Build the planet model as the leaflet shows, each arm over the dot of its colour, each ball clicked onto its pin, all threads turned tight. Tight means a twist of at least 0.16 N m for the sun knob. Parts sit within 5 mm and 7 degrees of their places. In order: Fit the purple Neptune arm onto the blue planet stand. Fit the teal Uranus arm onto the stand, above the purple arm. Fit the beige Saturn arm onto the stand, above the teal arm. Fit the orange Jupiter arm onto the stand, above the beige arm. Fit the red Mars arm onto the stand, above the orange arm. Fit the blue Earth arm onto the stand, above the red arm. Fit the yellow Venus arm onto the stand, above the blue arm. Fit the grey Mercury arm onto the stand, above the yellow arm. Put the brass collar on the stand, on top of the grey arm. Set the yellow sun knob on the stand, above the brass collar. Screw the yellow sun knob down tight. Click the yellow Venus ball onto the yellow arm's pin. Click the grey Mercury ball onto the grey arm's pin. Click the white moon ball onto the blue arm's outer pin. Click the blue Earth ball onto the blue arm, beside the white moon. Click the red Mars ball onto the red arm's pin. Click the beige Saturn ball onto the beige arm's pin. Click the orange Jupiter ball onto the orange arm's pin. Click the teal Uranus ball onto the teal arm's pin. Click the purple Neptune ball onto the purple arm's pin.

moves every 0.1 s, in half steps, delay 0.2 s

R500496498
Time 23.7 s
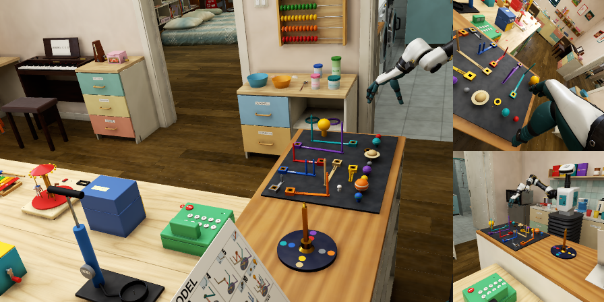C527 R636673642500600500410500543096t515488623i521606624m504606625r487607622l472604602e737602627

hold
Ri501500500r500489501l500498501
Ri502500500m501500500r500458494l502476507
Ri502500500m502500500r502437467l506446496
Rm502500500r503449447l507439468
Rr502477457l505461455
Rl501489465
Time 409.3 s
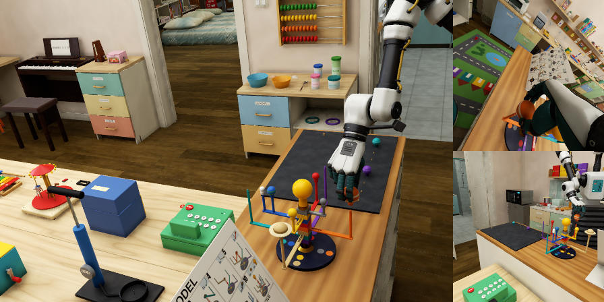C527 R563667484500600500442500419035t514520624i523570625m506571625r490543556l478542551e612551520

hold
R487500492
hold
hold
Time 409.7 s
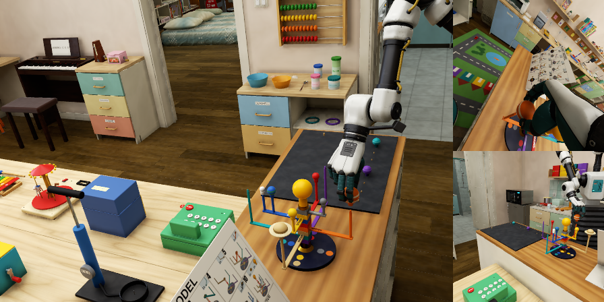C527 R563666484499600500442500419035t513520624i524570625m507571625r490543556l478542551e612551520

Rt505534489
hold
hold
R487490492
R483480493502502502500
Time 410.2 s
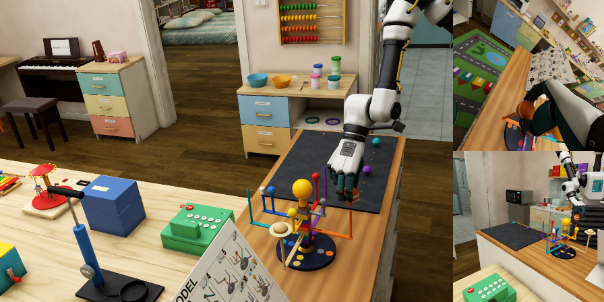C527 R563666484499600500442500419035t513520624i524570625m507571625r490543556l478542551e612551520

R471472501
R462472507502502502500
R462480507
R469490504502500502500
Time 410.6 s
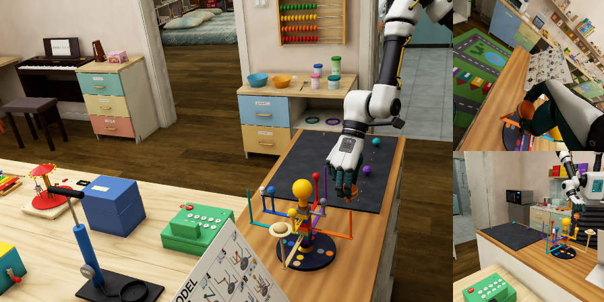C527 R561662485498600500441499419035t513520624i524570625m507571625r490543556l478542551e616550524

R478496498t506534489
hold
hold
hold
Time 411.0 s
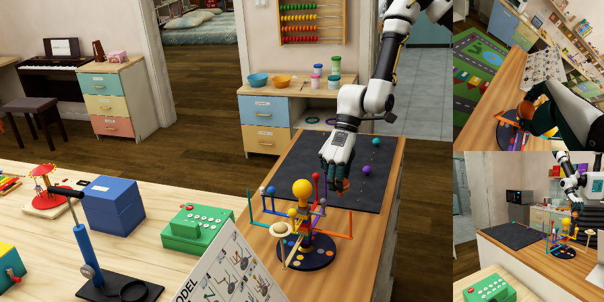C527 R557660488497600501441499419035t514520624i524570625m507571625r490543556l478542551e616551526

hold
B499499502
B495495507
B489491515
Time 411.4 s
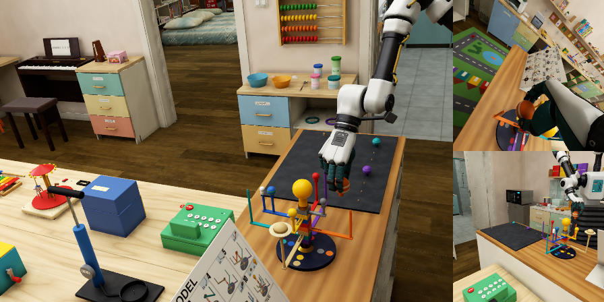C527 R558660487497600501441499419035t515520624i524570625m507571625r490543556l478542551e616551526

B484486524
B479481530
B475477536
B473476540
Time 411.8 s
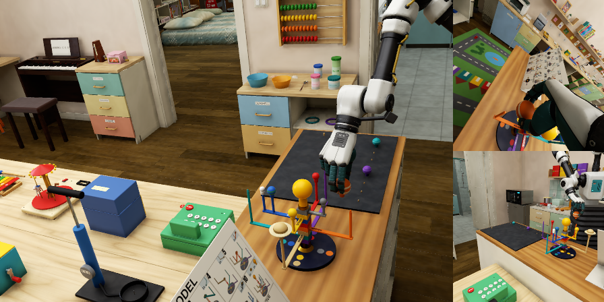C527 R558660486497600501445499417035t515520624i524570625m507571625r490543556l478542551e616551529

B471474543
B470473544
R490500488500500500500 B471472544
B472474542
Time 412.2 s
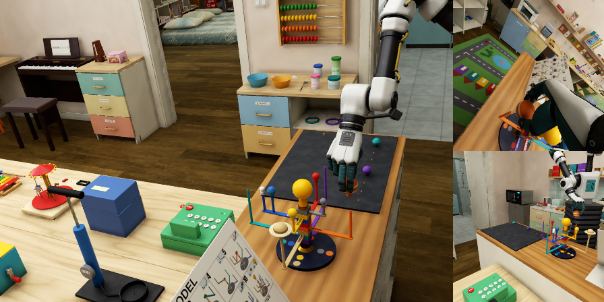C527 R563660486497600500455499411035t515520624i524570625m507571625r490543556l478542551e615551533

B474477538
B478480533
B482483527
R488498486 B487489520
